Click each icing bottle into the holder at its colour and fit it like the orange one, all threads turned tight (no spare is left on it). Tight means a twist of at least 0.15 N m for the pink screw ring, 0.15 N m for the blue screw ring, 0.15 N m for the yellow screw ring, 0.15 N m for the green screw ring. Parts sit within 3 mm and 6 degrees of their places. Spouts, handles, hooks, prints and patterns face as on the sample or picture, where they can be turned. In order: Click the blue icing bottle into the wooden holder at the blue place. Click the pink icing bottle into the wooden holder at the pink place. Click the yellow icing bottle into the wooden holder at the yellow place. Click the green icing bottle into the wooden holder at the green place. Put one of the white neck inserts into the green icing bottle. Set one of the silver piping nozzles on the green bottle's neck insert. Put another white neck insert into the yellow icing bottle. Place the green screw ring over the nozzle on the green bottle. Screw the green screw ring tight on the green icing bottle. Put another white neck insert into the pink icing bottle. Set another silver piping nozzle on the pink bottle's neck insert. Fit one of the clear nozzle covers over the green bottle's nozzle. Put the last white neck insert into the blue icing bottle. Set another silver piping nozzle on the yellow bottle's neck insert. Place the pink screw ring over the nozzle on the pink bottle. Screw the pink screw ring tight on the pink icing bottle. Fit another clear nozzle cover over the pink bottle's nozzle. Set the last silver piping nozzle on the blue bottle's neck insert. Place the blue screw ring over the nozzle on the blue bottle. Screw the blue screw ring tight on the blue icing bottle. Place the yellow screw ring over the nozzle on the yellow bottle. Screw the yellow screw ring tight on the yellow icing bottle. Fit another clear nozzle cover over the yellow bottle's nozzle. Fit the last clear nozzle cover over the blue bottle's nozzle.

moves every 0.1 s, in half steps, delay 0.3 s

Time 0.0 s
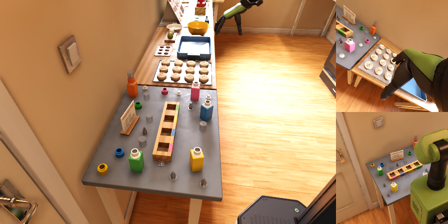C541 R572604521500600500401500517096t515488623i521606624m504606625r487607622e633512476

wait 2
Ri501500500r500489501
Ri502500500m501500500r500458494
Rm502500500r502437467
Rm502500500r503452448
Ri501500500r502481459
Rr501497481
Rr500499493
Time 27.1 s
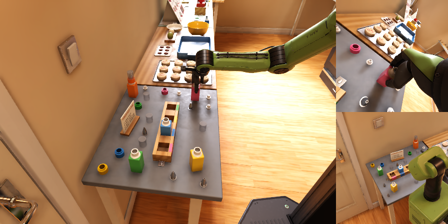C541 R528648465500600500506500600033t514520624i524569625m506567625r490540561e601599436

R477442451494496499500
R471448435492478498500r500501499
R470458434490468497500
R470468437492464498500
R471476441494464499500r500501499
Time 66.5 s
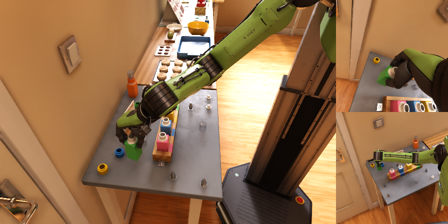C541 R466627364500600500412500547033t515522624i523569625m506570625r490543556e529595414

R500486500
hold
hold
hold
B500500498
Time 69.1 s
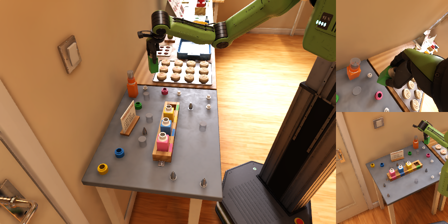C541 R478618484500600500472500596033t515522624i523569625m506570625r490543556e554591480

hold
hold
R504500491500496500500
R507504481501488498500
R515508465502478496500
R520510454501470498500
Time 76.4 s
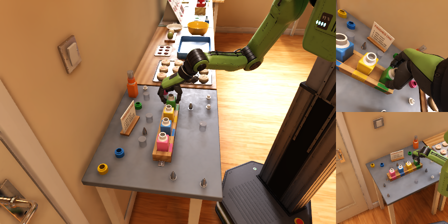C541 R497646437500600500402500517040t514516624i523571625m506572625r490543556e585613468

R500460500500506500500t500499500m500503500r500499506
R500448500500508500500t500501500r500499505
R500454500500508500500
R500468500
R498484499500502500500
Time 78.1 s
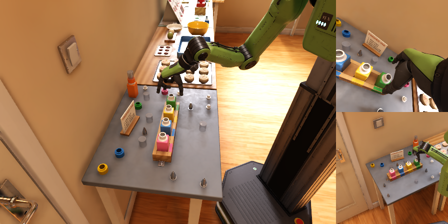C541 R497634438499600500403499524067t515492624i517602625m506546588r490540566e581611468

hold
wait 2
R499492502500502500500t500511501i499494500
R496486509501506498500t500516501i499489500
R483488525503514499500t500514501
R468496542503520499500t500512500i500495498
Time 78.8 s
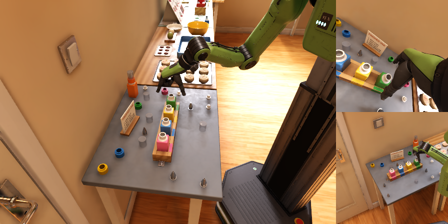C541 R497634438499600500403499524069t515489623i516601625m506544575r490540566e580611468

R457506561504526497500t500506500i500491499
R448516575504530497500t500506500i500495500
R446524580503532499500t500504500i500494500
R445528582503532499500t500504500i500496500
R447530583502530501500t500503500i501494500m500500499
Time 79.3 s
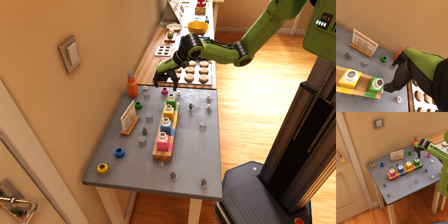C541 R489633448501600502409500541041t515509624i515585625m506544575r490540566e572607472

R447532583501528503500t501515498i502484498m500500497r500501498
R448534584499528502500t500503500i500496500m501500500r500500501
R450536580499526502500t500497500i499505500m500500501r500500501
R455536576498520504500i499509501
R462536566497516505500
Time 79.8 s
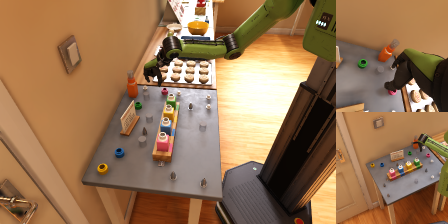C541 R475641470503600503424500565023t516520624i516572624m506544573r490541565e562600475

R474536545497508505500
R485532526498500504500
R496522509
R501510503
R502504501500498500500
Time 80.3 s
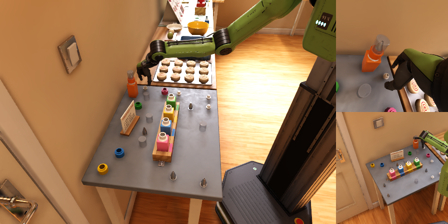C541 R465651485501600500434500575033t515514624i515580625m506544574r490540566e555596474

hold
hold
hold
hold
R500506500500498500500t500506500i500495500
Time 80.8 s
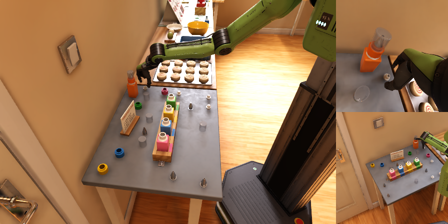C541 R464654487500600500433500574033t515514624i515580625m506544574r490540566e555596473

R502514501500496500500
R500520500500494500500t500505500i500495500
R500520500500494500500t500504500i500495500
R500516500t500503500i500495500
R500510500499498502500t500503500i500495500
Rt500503500i500495500
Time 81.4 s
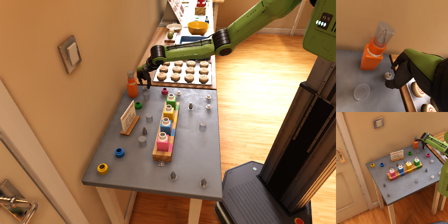C541 R464658487500600500430500572024t515520624i515574625m506544574r490540566e555597473

Rt500504500i500495500
Rt500504500i500495500
Rt500504500i500495500
Rt500504500i500495500
Rt499504500i500495500
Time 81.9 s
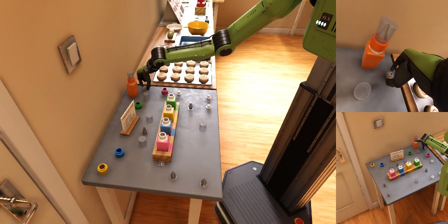C541 R464659487500600500430500571016t516525624i515567626m506544574r490540566e555597472

Rt499504500i500494500
Rt499504500i500494500
Rt500504500i501494500
Rt500501500i500498500
Rt501506498i501493497m500500499r500500499
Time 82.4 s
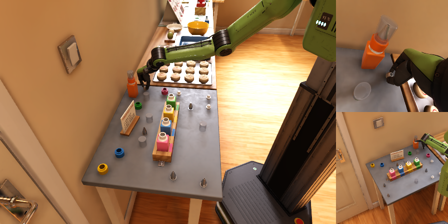C541 R464659487499600500430500571006t515531624i516559626m506544574r490540566e555597473

Rt502511496i502488495m500500497r500500497
Rt502515495i503486494
Ri502487495m500500497r500500497
Rm500500497r500500497
Rm500500497r500500497
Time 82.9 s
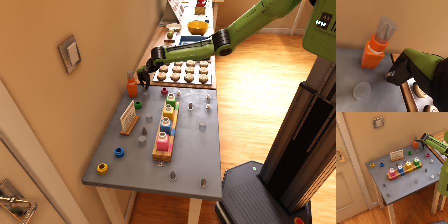C541 R464659487499600500430500571003t515532624i517556625m506544572r490540564e555597473

Rm500500497r500500497
hold
R500498500m500500497r500501497
R500490500500502500500
R502478496501504498500m500500497
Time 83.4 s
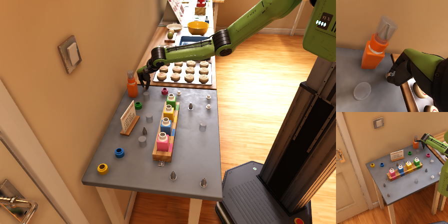C541 R464659487500600500430500571003t515532624i516556625m506544568r490540559e555597473

R512464484m500500497r500501499
R523454467504498497500
R536450444504492495500
R545450429504484495500
R552452421504478497500
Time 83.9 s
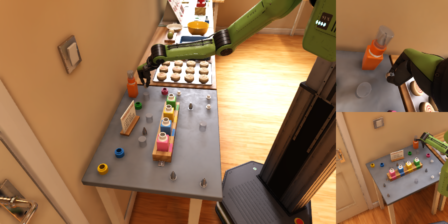C541 R465653485500600501431500572003t515532624i516556625m506544564r490542557e556597474

R553454417501476498500
R554456415501474498500
R554458415499472497500
R555458413498472499500
R554460415496472500500
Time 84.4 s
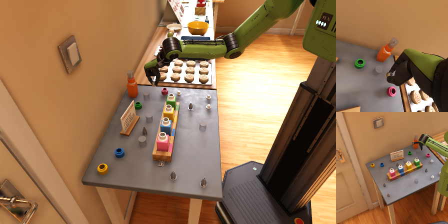C541 R480639464502600504418499557003t515532624i516556625m506544563r490542556e568603476

R553466417495472502500
R550476424495472502500
R536494444496478500500
R521510466496484498500
R509516482498492499500
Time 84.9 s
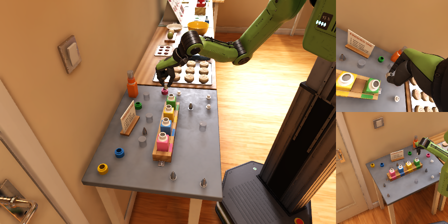C541 R494629443500600501406499534003t515532624i516556625m506544563r490542556e576609470

R503512495498496499500
R501506498
hold
hold
hold
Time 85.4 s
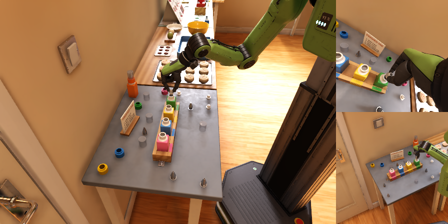C541 R497631438500600500404500527003t515532624i516556625m506544563r490542556e579611468

hold
R498502499
R498506499
R498510499500498500500
R498510499
R500510500500498500500
R500510500
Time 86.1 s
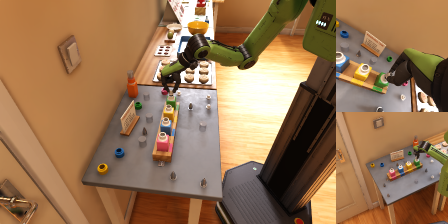C541 R497632438500600500403500526003t515532624i516556625m506544563r490542556e580611468

R500510500499498502500
R500510500
hold
R500502500
hold
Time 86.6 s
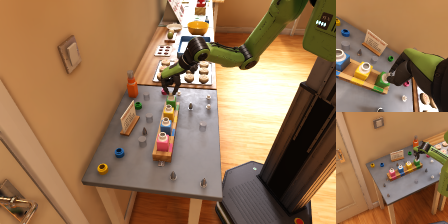C541 R497635438500600500403500525003t515532624i516556625m506544563r490542556e581611468

hold
Rt501507498i501494498
Rt500499500i500499500
R500500500t500499500i500502500
R500498500501500498500t500498500i500503500
R500492500t500497500i499504500
R503482499500502500500t500492500i499511500m500500502r500499502
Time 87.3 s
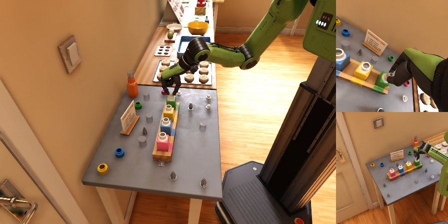C541 R497635438499600500403499525005t514530624i516556625m506544563r490542556e581611468

R510472503500506500500t500487500i499516500m500497504r500499505
R523470507500508500500t501492500m500499507r500499505
R550486515499506502500i500507500m500500506r500499506
R575508525m500501506r500499505
R584532527500498500500
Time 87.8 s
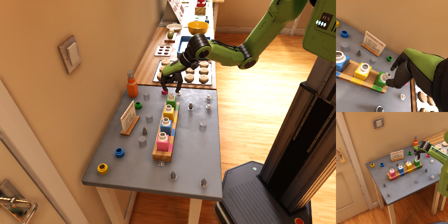C541 R499630439500600500404500528024t515519624i515573625m506542568r490541561e581611469

R576548526501494498500
R556564518501488498500
R533572509501482498500m500500501
R516566503501484498500
R507548499498488499500
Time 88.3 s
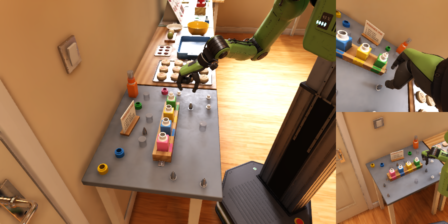C541 R518639445499600500403499525026t515518624i515575625m506543573r490540566e600607484

R504528497
R501514498500496500500
hold
hold
R500500500
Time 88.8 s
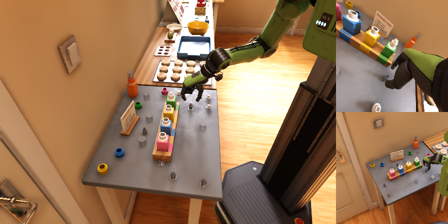C541 R520650445500600500401500515026t515518624i515575625m506543574r490540566e606606484

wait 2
R500510500500498500500t500505500i500495500
R500520500500496500500
R500530500500494500500t500504500i500495500
R500536500500492500500t500503500i500495500
R500534500500494500500t500503500i500495500
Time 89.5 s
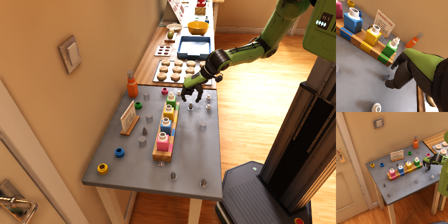C541 R520652445500600500401500514022t515521624i515573625m506543574r490540566e606606484

R500526500500496500500t500503500i500495500
R500518500t500504500i500495500
R500510500500498500500t500504500i500495500
Rt499504500i500495500
Rt499504500i500495500
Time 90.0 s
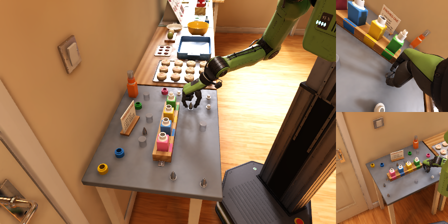C541 R520660446500600500400500509013t515526624i516565626m506543574r490540566e608608482

Rt500504500i501495500
Rt500502499i500497499
Rt501507498i501492497m500500498r500500499
Rt502513496i502487495m500500497r500500497
Rt502514496i502487495m500500497
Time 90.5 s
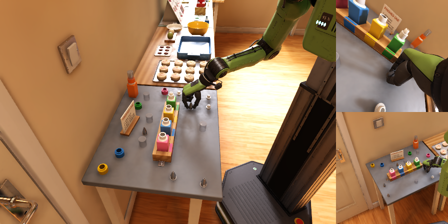C541 R520661446500600500400500508007t515530625i516560626m506543574r490540566e609608482

Rt502515496m500500497r500500497
Rm500500497r500500497
Rm500500497
R500498500m500500497r500500497
R500488500500502500500
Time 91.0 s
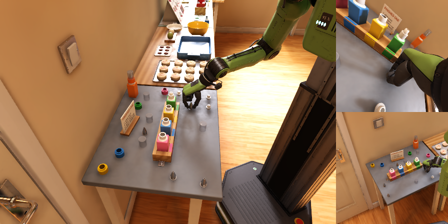C541 R520661446500600500400500508005t515531624i516558625m506543570r490540561e609608482

R501476498500504500500m500500497r500501497
R495454497500508500500
R485434495500514500500m500500497
R469418490502518501500m500501498r500501499
R454408485502518501500
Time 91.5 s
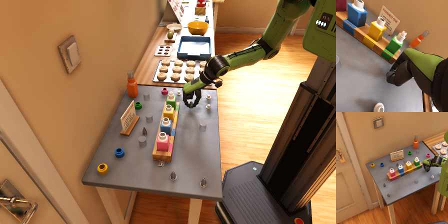C541 R520655445500600500401500511005t515531624i516559625m506544566r490541557e607607483

R441408480502516501500
R433416479500516500500m500501499r500502499
R433430479498512499500
R438448481498508499500
R457484488500502500500
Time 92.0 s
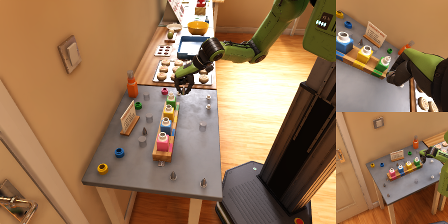C541 R507632441499600501404499527006t515531624i516559625m507545563r490542556e588610475

R478514496500496500500
R492522498
R498514499
R500506500
hold
